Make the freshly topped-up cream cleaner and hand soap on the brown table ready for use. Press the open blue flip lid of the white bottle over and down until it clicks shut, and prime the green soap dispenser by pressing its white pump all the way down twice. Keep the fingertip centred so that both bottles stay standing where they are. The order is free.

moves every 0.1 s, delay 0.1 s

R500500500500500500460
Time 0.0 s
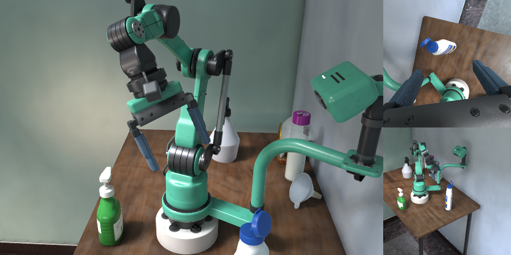C526 R493575375539590483414530459076

R506503498498498501460
R514507496495495501460
R524511492492491502460
R533515489490487502460
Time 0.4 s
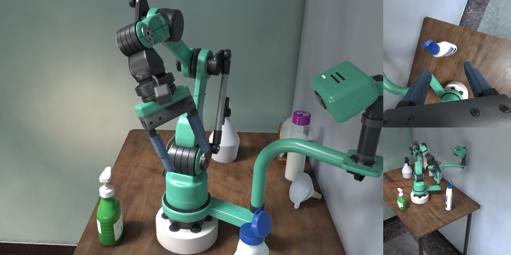C526 R497577374539590481415527454040

R537518488488486502464
R537519488488487501500
R538520488488487500500
R537520489488488499500
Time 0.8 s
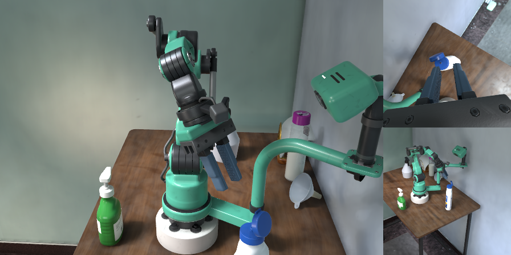C526 R515586368542587473428513432000

R535520490487491498500
R532521491487493497500
R524519493489495497500
R514515496491498497500
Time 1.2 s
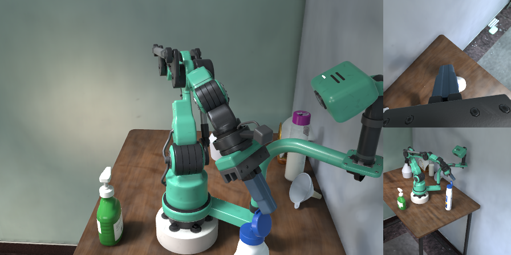C526 R529595364548579463436502423000

R506509499495500498500
R502503500
hold
R500500500
hold
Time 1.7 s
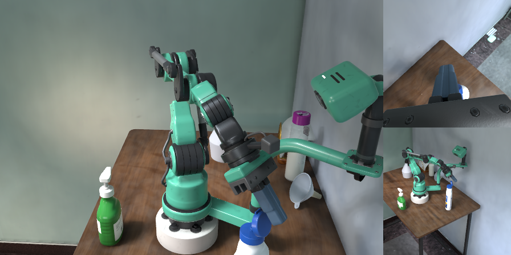C526 R530597364550577459436500423000

R498502502501500501500
R495504504502501503500
R493505506506502507500
R492504508509502511500
R491502508511502513500
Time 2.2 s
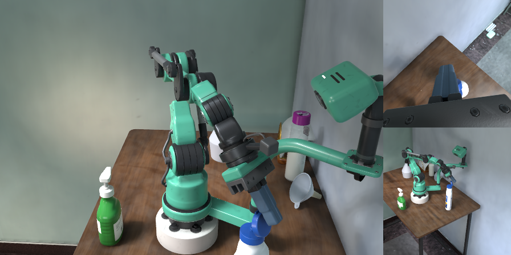C526 R528599366543583464435500424000

R491500508511502513500
R491500508511501513500
R491501508512501512500
R491504508512502512500
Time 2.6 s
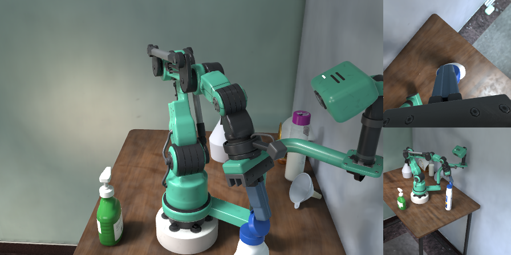C526 R525599369527593475434500425000

R492506508512502513500
R493507506511502513500
R494509505512502513500
R496511504509501509500
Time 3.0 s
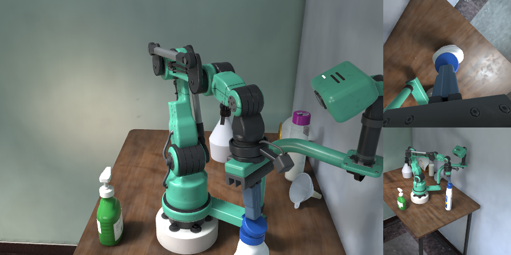C526 R521601372508599492431500427000

R498511502504500504500
R499511501
R500510500
R501511500
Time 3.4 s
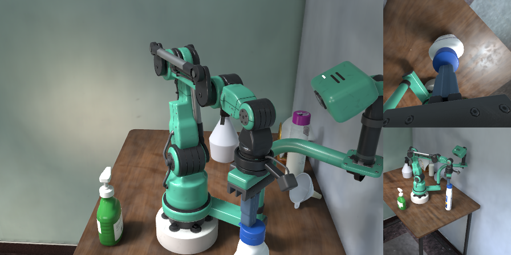C526 R520605374499600500431500428000

R501513500
R501514500
hold
R500500500500500500510
R500500500500500500505
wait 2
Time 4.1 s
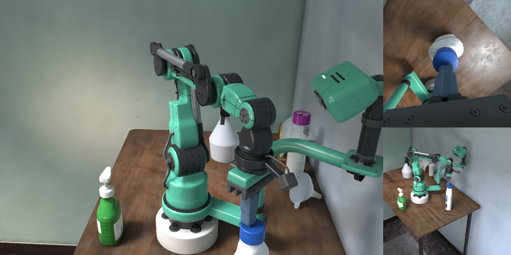C526 R520605374499600500431499428000

hold
hold
R500500500
R500496500
R497491498499501500500
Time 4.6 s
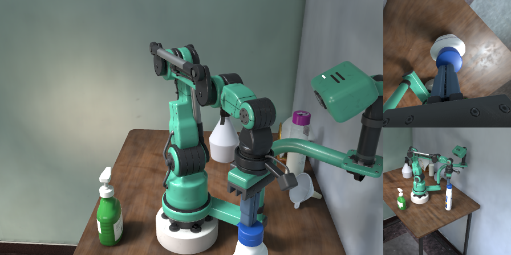C526 R520605374499600500431500428000

R485484491493508497500
R471480484486516495500
R457483481482523494500
R447489483481527495500
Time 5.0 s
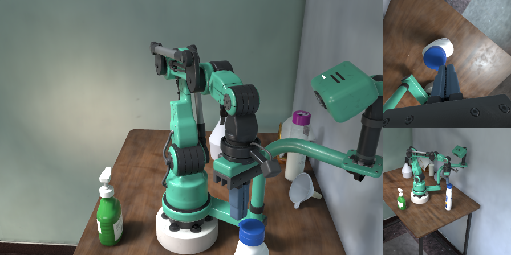C526 R511598369503599486420495440000

R441493491482530497500
R439495501484530499500
R442498513488529501500
R445501524492530501500
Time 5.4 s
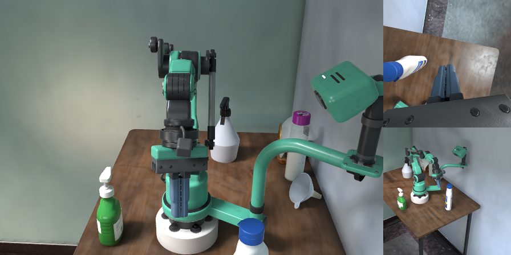C526 R486595367496592462402488482000

R451503534496530500500
R456505541500530499500
R461507547503531497500
R468508551505532495500
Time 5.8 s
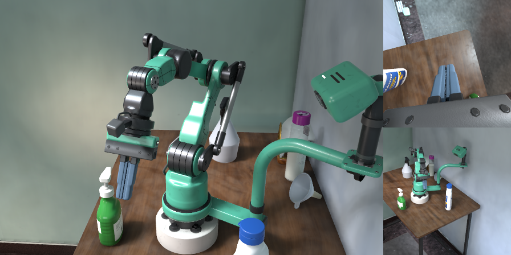C526 R466596382480591463404489527000

R473510554506534493500
R477512555506536492500
R480515557505538491500
R484518557504538491500
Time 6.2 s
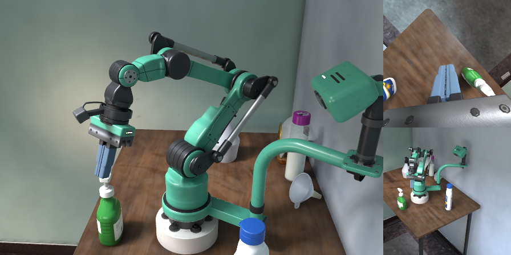C526 R455600402475595479424494565000

R489521551502534491500
R493523542501529493500
R496523529501521495500
R498520515500511496500
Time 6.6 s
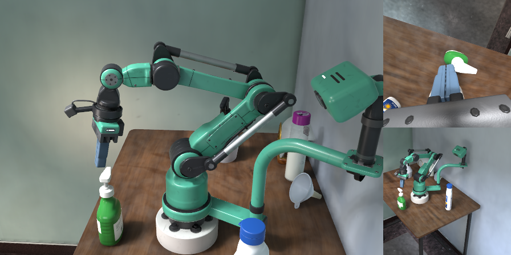C526 R450610425481598494468499595000

R499512506500505498500
hold
hold
hold
